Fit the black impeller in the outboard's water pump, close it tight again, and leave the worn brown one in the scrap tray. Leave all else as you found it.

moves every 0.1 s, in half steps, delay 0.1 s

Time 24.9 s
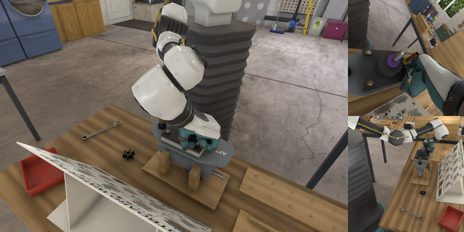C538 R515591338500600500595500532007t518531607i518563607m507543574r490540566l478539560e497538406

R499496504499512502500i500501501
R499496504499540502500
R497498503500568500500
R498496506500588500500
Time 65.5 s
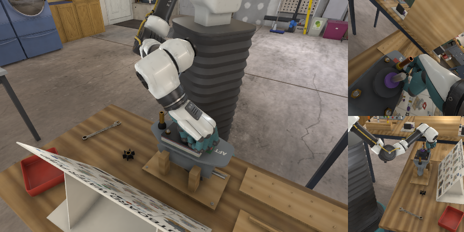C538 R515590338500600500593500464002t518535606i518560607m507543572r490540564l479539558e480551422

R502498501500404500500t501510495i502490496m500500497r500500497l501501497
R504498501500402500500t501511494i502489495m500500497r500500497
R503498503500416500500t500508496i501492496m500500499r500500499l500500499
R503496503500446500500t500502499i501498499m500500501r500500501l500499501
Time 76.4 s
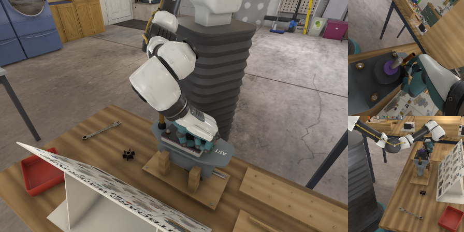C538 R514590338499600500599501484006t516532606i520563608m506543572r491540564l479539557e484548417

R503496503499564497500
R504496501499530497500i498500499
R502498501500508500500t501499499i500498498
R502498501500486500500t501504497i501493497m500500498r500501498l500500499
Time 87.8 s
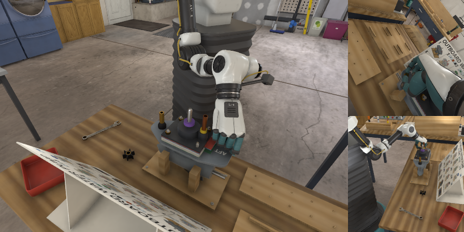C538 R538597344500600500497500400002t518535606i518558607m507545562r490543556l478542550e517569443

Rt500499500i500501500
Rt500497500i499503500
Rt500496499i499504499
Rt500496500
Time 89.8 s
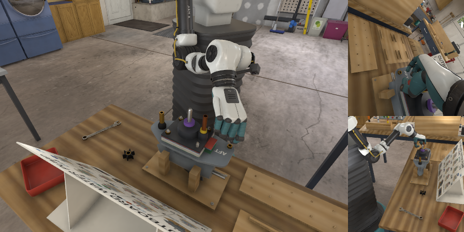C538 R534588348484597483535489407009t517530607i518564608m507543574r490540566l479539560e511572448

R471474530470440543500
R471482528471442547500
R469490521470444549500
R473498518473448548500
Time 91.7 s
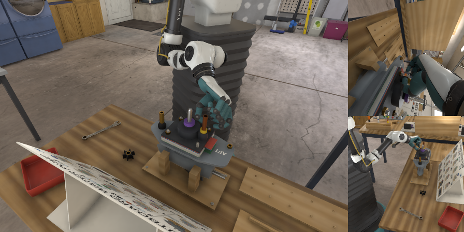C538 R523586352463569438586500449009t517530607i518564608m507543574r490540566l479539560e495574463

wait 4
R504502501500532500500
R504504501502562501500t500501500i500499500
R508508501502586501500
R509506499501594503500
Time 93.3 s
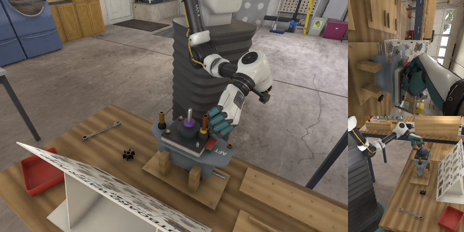C538 R523589354428570499501500400001t517534607i519557609m507543575r490540566l479539560e530570450

R500500506500414500500t501505496i501494495m500500498r500500498l500500498
R499498508500400500500t501512494i502489492m500500497r500500497
R499496508500398500500t502514492i503487491m500500497l501500497
R498496506500404500500m500500497r500500497
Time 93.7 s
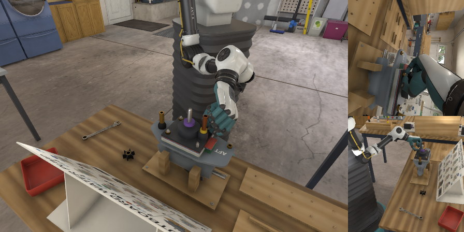C538 R523589353437570466549501413002t518534606i518558608m507543572r490540563l479539558e521574461

R499496504498410499500t501513494i503487493l501500498
R501496504498434499500t500505498i501494498m500500499r500500499l500501500
Rt500499500i500501500m500500502r500500502l499500501
R501498503500514500500t500497500i500503500r500500502
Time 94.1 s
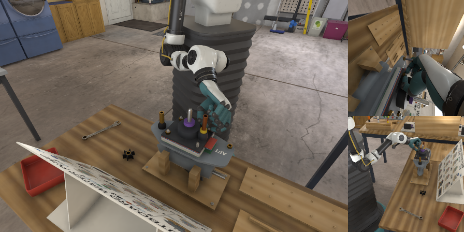C538 R524589352463570439585500448001t518534606i518558608m507543570r491540562l479539557e496575464

R502498501500552500500t500495500i499504500
R504498499500580500500t500497500
R507498498501592503500
R505496498501600503500i500502500l501500501
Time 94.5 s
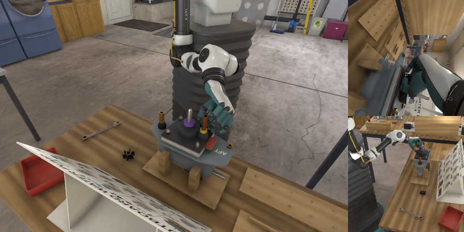C538 R523589353441570460556501417007t518530606i518562608m507543572r491540563l478539557e515575463

R503496497499604502500m500500501r500500501
R501494498497592501500t500505500i501495500m499500502r499500503l500500502
R502494501497562501500i501495500
Ri501495500
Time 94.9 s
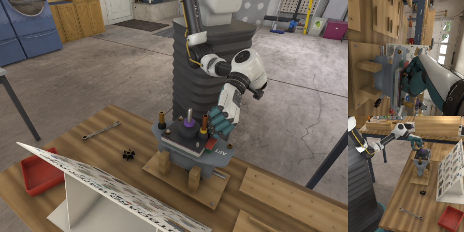C538 R523589354428570499502500400003t518534606i519559608m506543574r490540566l478539559e529570451

Rt500499500i500499499
R501496504500484500500t501502498i501495497m500500499r500500499l501500499
R501498504500450500500t501508495i502489494m501500497r500500497l501501497
R501500504500418500500t501509495
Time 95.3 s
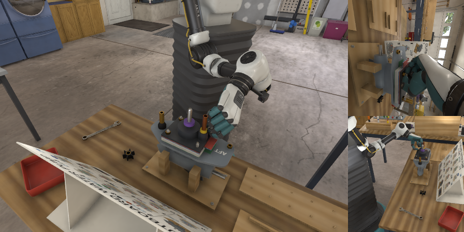C538 R523589354429570493510501401002t518534606i519558607m506543573r490540565l479539558e528571453

R500500506500402500500t501511494i501489494m500500497r500500497l501500497
R497500508500400500500t502512493i501489494m500500497r500500497l500500498
R496498505499404502500t503513493i502488494m500500497l500500498
R497498503499410502500t502512494i502489495r500500498l500500498
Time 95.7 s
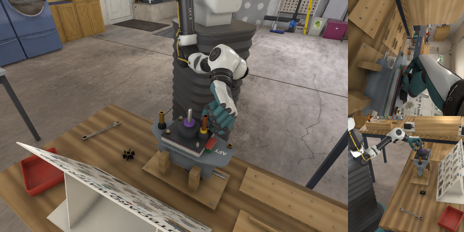C538 R523589353443570457561500421001t517534606i519558607m506543569r490540561l479539555e516575463

R499498504500432500500t501505498i501495498m500500499r500500499l501500500
R499498502500462500500t500499500i499500500m500500502r500500501l500500501
R500500500500508500500t500497501i500502500
R502500501500550500500t499495501i499504500l500500501
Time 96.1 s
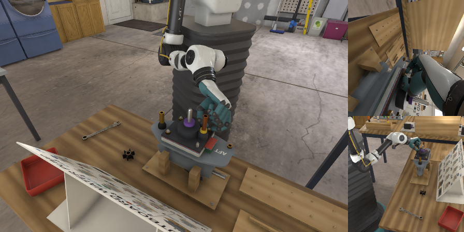C538 R523589352461569440584500446003t517533606i518559607m507543569r490540561l478540555e497575464

R504500499500578500500t499497500
R504498499500592500500
R505496498499600502500t500500499i500501500r500500501
R503496497499602502500i500501500m500500502r500500502l501500502
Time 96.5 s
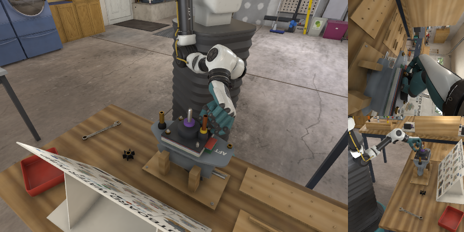C538 R523590353436570470543501410007t516530606i518562607m507543570r490540562l478539556e520574461

R503494497499594502500t501505500i500496500m500500504r500500504l501500504
R501492498499564502500
R502494501499532502500i501495500l500500502
R501496504499508502500t500499500i500495500
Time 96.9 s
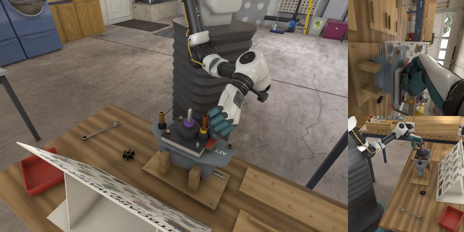C538 R523589354428569501499501400002t517534607i518559608m507543574r490540566l479539560e530570450

R501496504500486500500t501501498i501497499
R501498504500452500500t501507495i501492495m500500498r500501498l500500498
R500500506500420500500t502513493i503488492m500500497r500500497l501500497
R499500508500402500500t502514492i503488492m500500497r500500497
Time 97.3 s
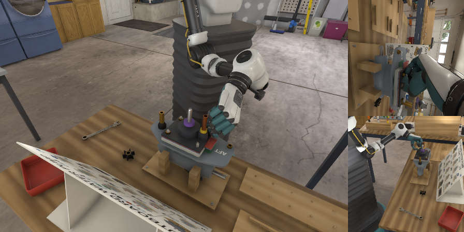C538 R523589353430569483524501403001t517534606i520557607m507543572r490540564l479539558e525572457

R497500508500400500500t502516491i502486492m500500497r500500497l501501497
R498500506500404500500m500500497r500500497
R497498503500408500500t503514493i503486492
R499498502500428500500t501507497i501493496m500500499r500500499
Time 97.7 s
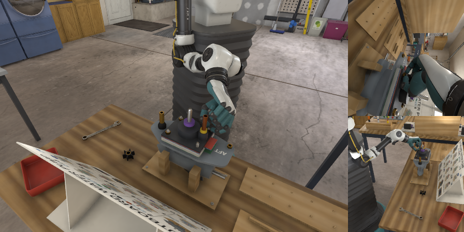C538 R524589353453570446576501435001t517535605i518558608m507543568r490540561l479540555e505575465

Rt499500500i500500499m500500502r500500502l500499501
Rt499497500i500502500
Rt499495500i499504500
Rt500496500
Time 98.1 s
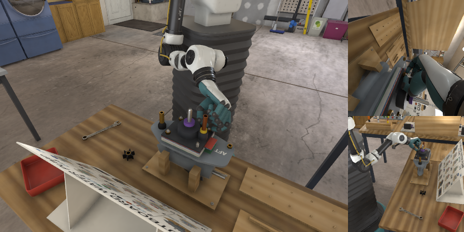C538 R524589352462570439585501448003t516534605i518560608m507543570r490540562l479539556e496575464

R502496501498498499500i499503500l500500501
Rt501499501i500502500m500500502r500500502l500500502
Rm500500503
Rm500500503r500500502l500500502
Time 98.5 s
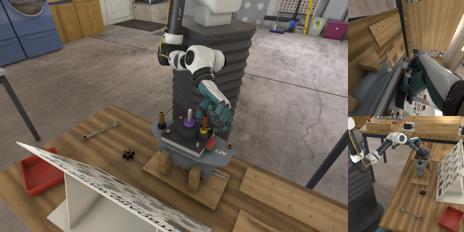C538 R524589352463569438586500448008t517531606i518564608m507543572r490540564l478539558e496574465

Rr500500502
hold
Rm500500501l501500501
hold
R502498501500508500500
R502498501500534500500
R504498501502562501500
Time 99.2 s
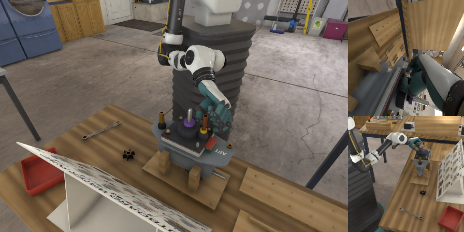C538 R523589352461570440584500446008t517531606i518564608m507543574r490540566l479539560e499575465

R506498500501582503500
R507498498501594503500
R505496498499600502500
R503494497497602501500
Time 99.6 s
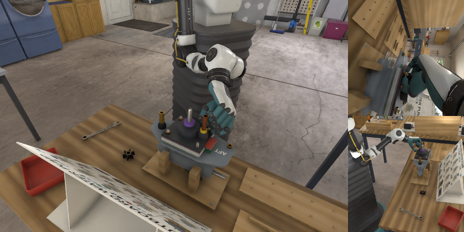C538 R523589353436570469545501411008t517530606i518564608m507543574r490540566l479539560e522574460

R501494498497584501500t500505500i500495500
R501494498497552501500
Ri500495500
Rt500499500i500495500
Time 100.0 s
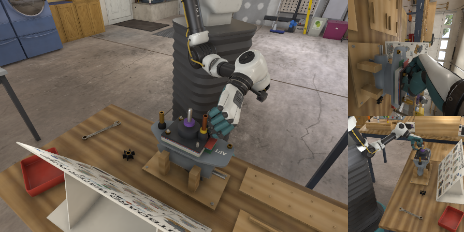C538 R523589354428570501499500400003t517534607i518560608m507543574r490540566l479539560e530570450

R501496504500478500500t500497500i500497500
R501498504502442501500t501503498i501495497m500500499r500500499l500500499
R500500506502412501500t501510495i502490493m500500497r500500497l500500497
R497498508500398500500t502515492i503486490m500500497
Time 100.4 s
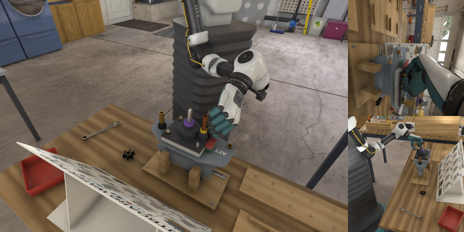C538 R523589353429570492513501401003t517533606i518558608m507543574r490540566l479539559e528571454

R497496508498400499500t502514492i503487492m500500497r500500497l501500497
R498496506497406501500t503515491i503486492m500500497r500500497
R499496504497414501500t502512493i502488494
R499496504500438500500t501505498i501495498m500500501r500500501l500500501
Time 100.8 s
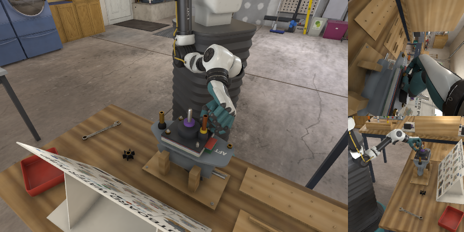C538 R523589352451569447574501432001t517534606i518557607m507543569r490540562l479539555e503575465

R501496504500470500500t499499500i500501500
R502498501500518500500t499496500i500503499
R502498501500556500500t499495501i500503499
R504498499500582500500t500497500i500502500
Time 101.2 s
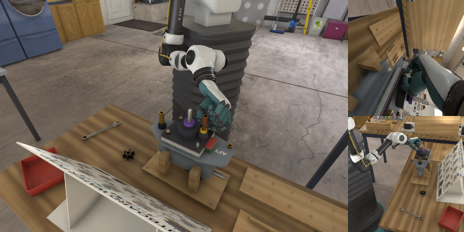C538 R523589352457570442580500440005t517532606i518560607m507543571r491540563l479539557e504575465

R504498499500594500500
R505498498500600500500
R503496497499604502500i499502500m500500501r500500501l500500501
R501494498499590502500t501505500i500496501m499500504r500500503l500500503
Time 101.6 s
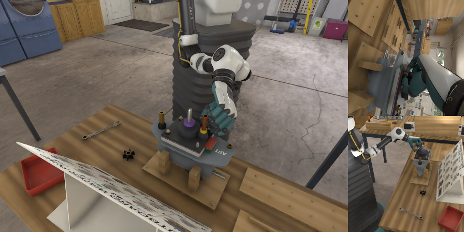C538 R523590354433570477533501405007t517530606i518561607m507543571r491540563l479539557e525573457

R500492500499558502500i500496501
R501494503499524502500i501495500
R501496504499504502500t500503500i500501500
R501496504500482500500t501503498i501495497m500501499r500501499l500500499
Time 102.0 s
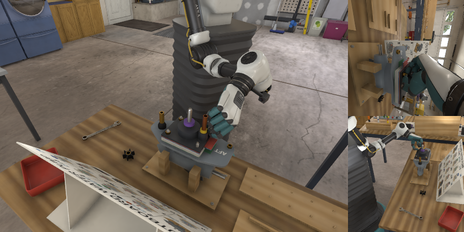C538 R523589354428569501499501400002t517534607i518559608m506543574r491540566l479539559e530570450

R501498504500446500500t501508495i502489494m500500497r500500497l500500497
R501498504500416500500t502513492i503484491
R500500506500400500500i503486492m500500497r500500497l501500497
R498498506500400500500t502515491i503485492m500500497r500500497
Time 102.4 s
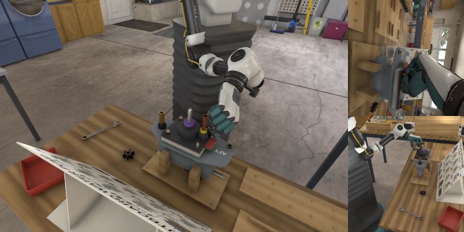C538 R523589353432570476534501406001t517534607i519558607m506543572r491540563l479539557e521574461

R498498506500404500500i503486492m500500497l501501498
R499498504500412500500t502513492i502488493r500500498l500500498
R499498504500436500500t501506497i501495498m500500501r500501500l500500499
R499498502500468500500t500499500i499500500r500500501l500499501
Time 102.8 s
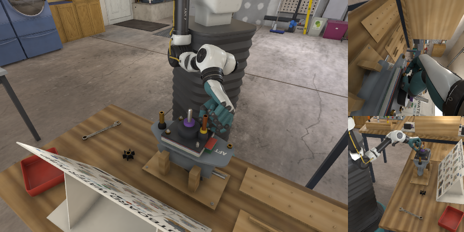C538 R524589352454570445578501437001t517534607i519557607m506543568r491540560l479540554e503575465

R501500503500514500500t500497501i499503500
R502500501500552500500t500495501i499504500r500500501l500500501
R504500499500580500500t500497500
R505498498500594500500
